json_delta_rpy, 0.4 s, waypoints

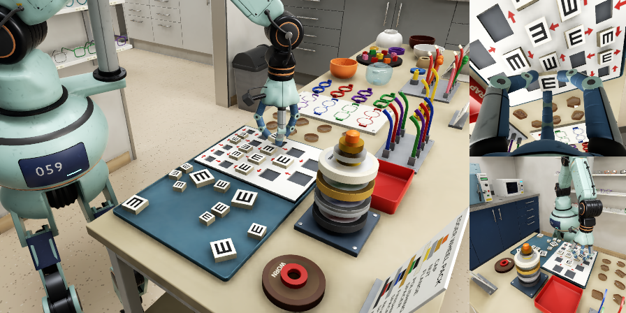R 309 476 56, 0 -1 -100, -84 54 0, 33, tips 0 -26 146, 21 13 146, -20 11 145. Base. Camera 905 -59 485, -70 48 -52, 57 82 -2

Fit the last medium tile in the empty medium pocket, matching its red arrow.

{"arm": {"position": {"x": -17.9, "y": 26.9, "z": -13.9}, "rotation": {"roll": 0.3, "pitch": 0.4, "yaw": 10.7}, "grip": 0.13, "thumb": {"thumb_x": 0.0, "thumb_y": 5.0, "thumb_z": -2.0}, "index": {"index_x": -5.0, "index_y": -5.0, "index_z": -3.0}, "middle": {"middle_x": 4.0, "middle_y": -2.0, "middle_z": -2.0}}, "base": {"forward": -0.1, "left": -0.2, "turn_left": 0.0}}
